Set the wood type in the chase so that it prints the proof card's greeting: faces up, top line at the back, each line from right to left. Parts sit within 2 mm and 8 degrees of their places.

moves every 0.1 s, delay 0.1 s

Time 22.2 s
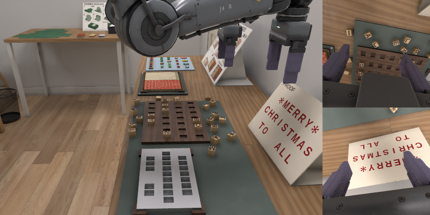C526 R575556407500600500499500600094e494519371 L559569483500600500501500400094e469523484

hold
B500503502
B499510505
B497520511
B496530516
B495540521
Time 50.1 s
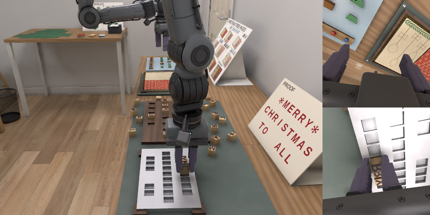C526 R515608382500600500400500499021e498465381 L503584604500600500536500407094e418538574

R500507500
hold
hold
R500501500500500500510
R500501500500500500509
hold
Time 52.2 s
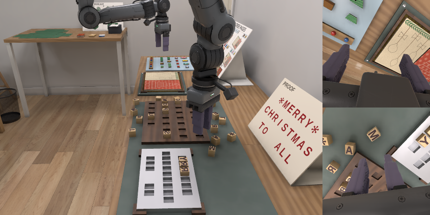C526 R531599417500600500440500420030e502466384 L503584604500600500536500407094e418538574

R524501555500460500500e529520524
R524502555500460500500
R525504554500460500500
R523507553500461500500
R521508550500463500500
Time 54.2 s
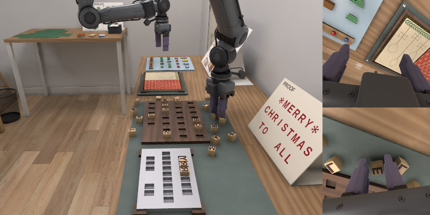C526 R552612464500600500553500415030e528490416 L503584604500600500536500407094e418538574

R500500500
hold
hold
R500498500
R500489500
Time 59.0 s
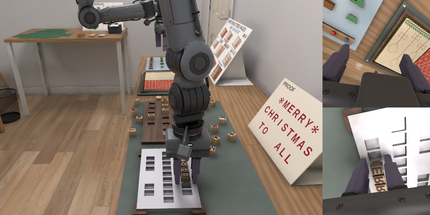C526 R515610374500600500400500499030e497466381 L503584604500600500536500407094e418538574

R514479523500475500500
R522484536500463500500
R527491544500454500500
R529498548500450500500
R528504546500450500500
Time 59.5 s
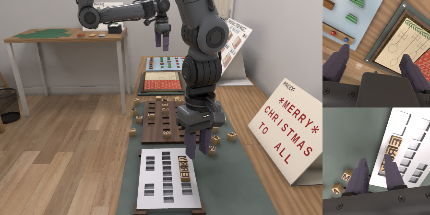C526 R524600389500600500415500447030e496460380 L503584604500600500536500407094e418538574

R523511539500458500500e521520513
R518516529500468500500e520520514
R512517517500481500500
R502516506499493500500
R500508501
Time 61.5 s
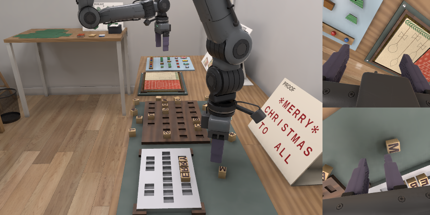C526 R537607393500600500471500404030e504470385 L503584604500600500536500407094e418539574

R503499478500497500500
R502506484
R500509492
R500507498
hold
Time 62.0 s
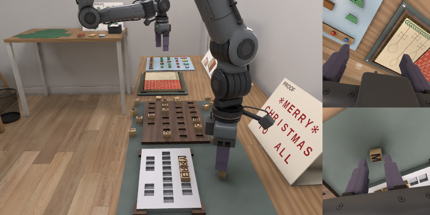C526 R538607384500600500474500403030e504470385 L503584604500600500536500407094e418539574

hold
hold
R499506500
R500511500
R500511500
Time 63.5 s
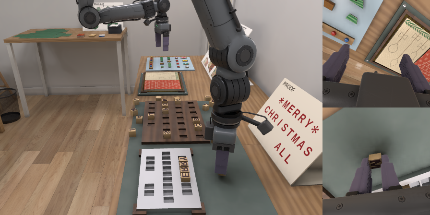C526 R538609384500600500474500403021e505472386 L503584604500600500536500407094e418539574

R494477497500487500500
R489482495500475500500
R483487490500463500500
R480491487500455501500
R478495487500450501500
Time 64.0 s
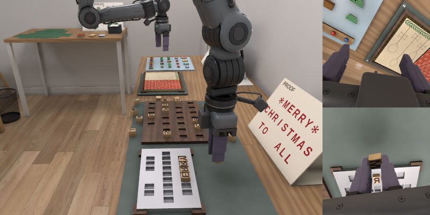C526 R532598381500600500520500402021e498462381 L503584604500600500536500407094e418539574

R478498487501448500500
R477500486501449500500
R478503487500450500500
R479506488500452500500
R482509490500460500500
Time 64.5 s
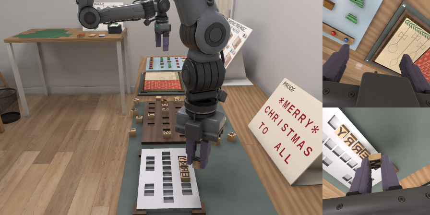C526 R520598374500600500592500461021e494457379 L503584604500600500536500407094e418539574

R487511492500470500500
R493512495500481500500
R496511498500491500500
R499507499
R500502500
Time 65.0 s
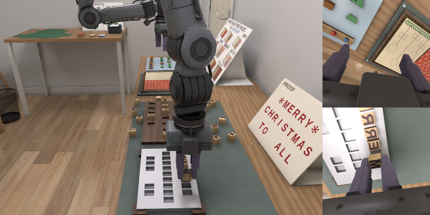C526 R515604371500600500600500500021e495461380 L503584604500600500536500407094e418539574

R500500501500500500500
hold
R500501500
R500507500
R500513500
R500512500
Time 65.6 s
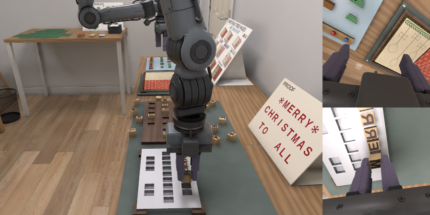C526 R515605371500600500600500500021e496463380 L503584604500600500536500407094e418538574

R500509500
R501508499
R500507500
R500504500
hold
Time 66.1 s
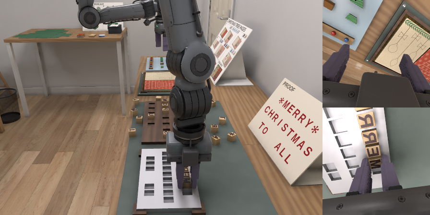C526 R515611371500600500600500500021e498468382 L503584604500600500536500407094e418539574

hold
hold
R500501500500500500510
R500501500500500500509
hold
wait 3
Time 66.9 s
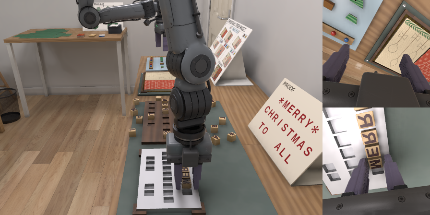C526 R515611371500600500600500500030e498468382 L503584604500600500536500407094e418539574

R500495500
R500486500
R503481504500505500500
R509482511500515500500
R515485520500526500500
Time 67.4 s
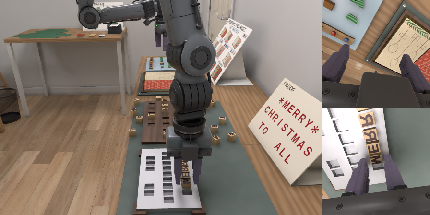C526 R515606371500600500600500497030e496463380 L503584604500600500536500407094e418538574

R520488528500536500500
R524491533500542500500
R526493535500545500500
R526495536500547500500
R526497536500547500500
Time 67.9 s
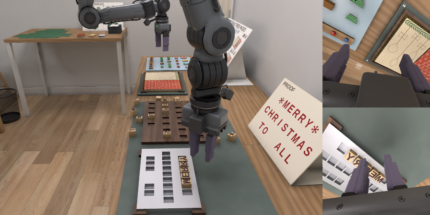C526 R527600386500600500576500435030e497461380 L503584604500600500536500407094e418539574

R527499536500547500500
R527500536500547500500
R526502536500548500500
R526503536500548500500
R526505536500546500500e519518516
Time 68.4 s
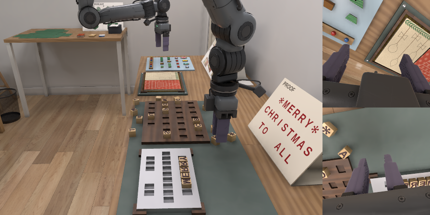C526 R542599406500600500495500400030e504469385 L503584604500600500536500407094e418539574

R526507534500545500500
R523509531500541500500
R517512524500533500500
R511513516500522500500
R506513507500511500500
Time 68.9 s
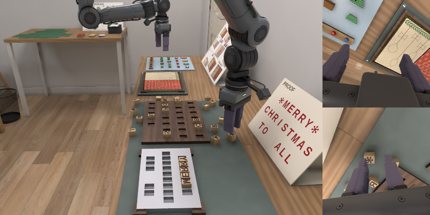C526 R554604423500600500426500433030e513479394 L503584604500600500536500407094e418539574

R502510502
hold
hold
R500500500
hold
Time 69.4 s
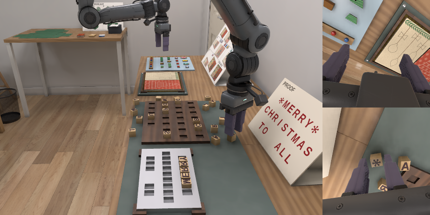C526 R556608425500600500420500440030e515483397 L503584604500600500536500407094e418539574

R500503500
R500509500
R500512500
R500509500
R500505500500500500482
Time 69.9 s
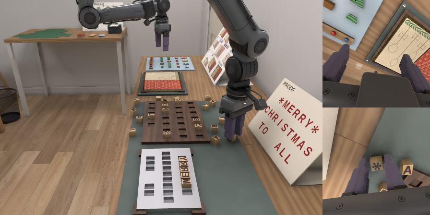C526 R556612425500600500420500440030e515485398 L503584604500600500536500407094e418539574

hold
hold
hold
hold
hold
R500494500
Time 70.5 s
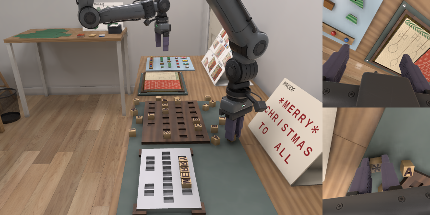C526 R556612425500600500420500440021e515486399 L503584604500600500536500407094e418539574

R500483499
R499477497500501500500
R497477495500502500500
R490480487500504500500
R481484473500508500500
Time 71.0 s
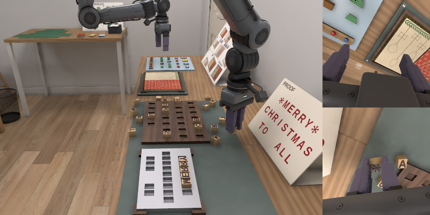C526 R555604424500600500419500441021e513480394 L503584604500600500536500407094e418539574

R473489460500512500500
R469492453500514501500
R467494450500515501500
R465496448500515500500
R464499448501515500500
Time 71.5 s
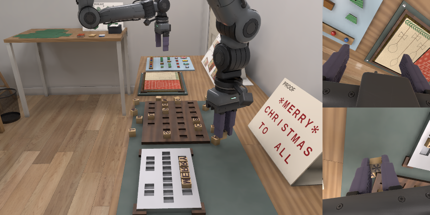C526 R541598403500600499408499461021e502467384 L503584604500600500536500407094e418539573

R466501449501515500500
R467503450500515500500
R467506451499515500500
R471508457500513500500
R479510468500509499500
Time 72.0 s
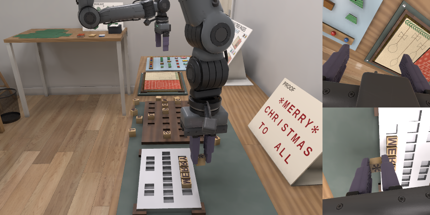C526 R522599375500600500401500489021e495458379 L503584604500600500536500407094e418539574

R487511480500506500500
R493511491500503500500
R498508497
R499504499
hold
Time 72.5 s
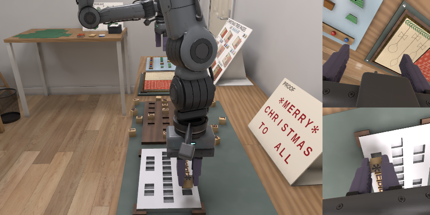C526 R515604365500600500400500499021e495462380 L503584604500600500536500407094e418539574

hold
hold
R500507500
R500513500
R500513501
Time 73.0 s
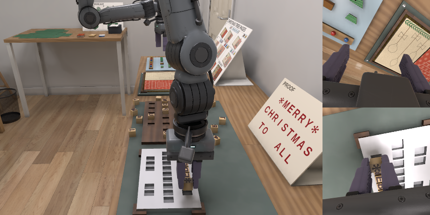C526 R515606365500600500400500499021e496463380 L503584604500600500536500407094e418539574

R500510500
R500508500
R500507500
hold
R500501500
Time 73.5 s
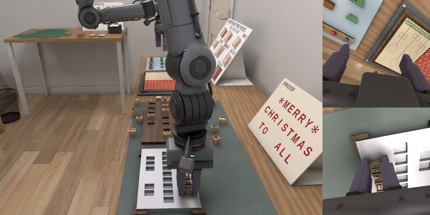C526 R515611365500600500400500499021e497469381 L503584604500600500536500407094e418539574

hold
hold
R500500500500500500510
R500500500500500500509
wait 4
R500499500
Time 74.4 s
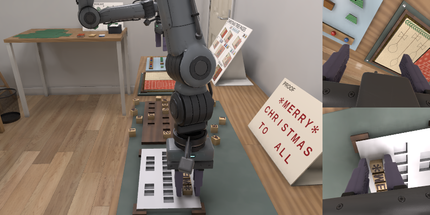C526 R515611365500600500400500499030e497469381 L503584604500600500536500407094e418539574

R499491501
R499482503
R495480512
R490484526500501500500
R485487543
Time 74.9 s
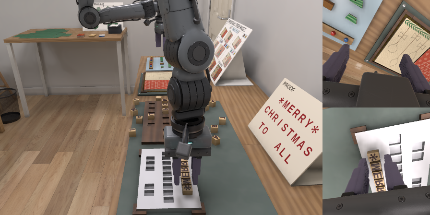C526 R513604369500600500400500499030e495462380 L503584604500600500536500407094e418539574

R481489553
R479492558 L500500500
R478494559500501500500
R478496560
R477498560
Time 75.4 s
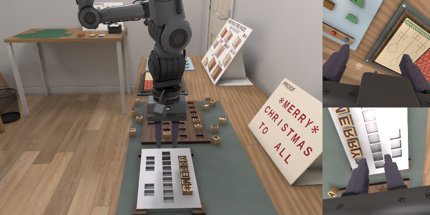C526 R503599399501600500400501501030e494456379 L503584604500600500536500407094e418539574

R477499560500501501500
R477500559
R478502559e511530509
R478504560500501500500
R480505560
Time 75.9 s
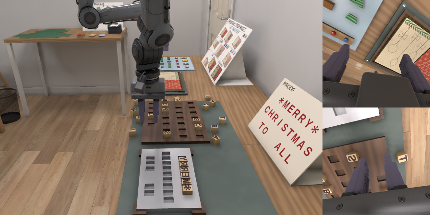C526 R490599432500600499400500502030e497468381 L503584604500600500536500407094e418539574

R478508555
R482510545
R487512534
R493513519
R497512508
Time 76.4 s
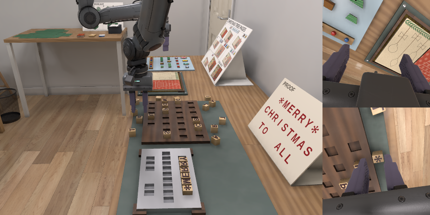C526 R482604457500600499400500502030e503490392 L503584604500600500536500407094e418539574

R499507502
R500502500501501500500
hold
R500500499500500500500
R500501500
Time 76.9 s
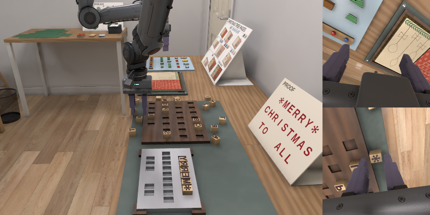C526 R481607458500600500400500503030e503493394 L503584604500600500536500407094e418539574

R500507501
R500513500
R500513500
R500509500500500500482
hold
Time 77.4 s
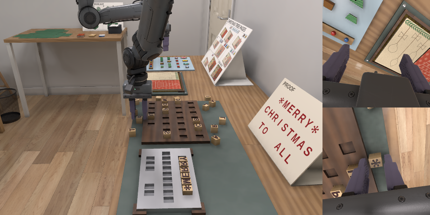C526 R481612458500600500400500503030e503496396 L503584604500600500536500407094e418539574

R500501500
hold
hold
hold
R500498500
R500490500
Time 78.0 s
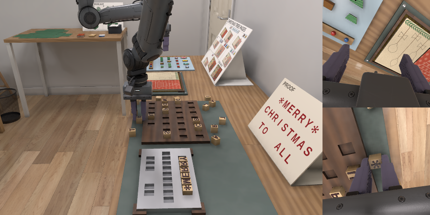C526 R481612458500600500400500503021e503496396 L503584604500600500536500407094e418539574

R501480500
R502477497
R504478493
R510482482500499500500
R518486470
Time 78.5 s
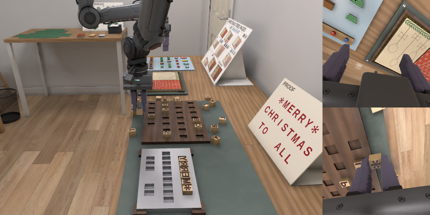C526 R483602456500600500400500503021e503490392 L503584604500600500536500407094e418539574

R524489459
R528492452500499500500
R531495449
R530498449500499500500
R530500449
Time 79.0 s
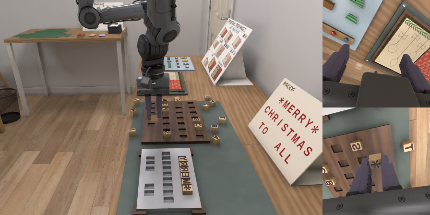C526 R497597431500600500400500501021e499469382 L503584604500600500536500407094e418539573

R530502450500499500500
R529505452
R526507456
R520509466
R514510476500499500500
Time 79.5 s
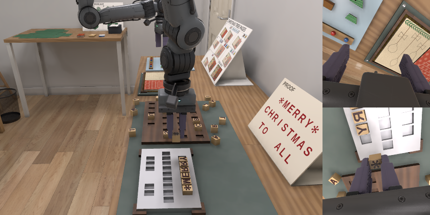C526 R512600405500600500400500500021e496460380 L503584604500600500536500407094e418539574

R507511487
R503510495
R500506498
hold
R500500500
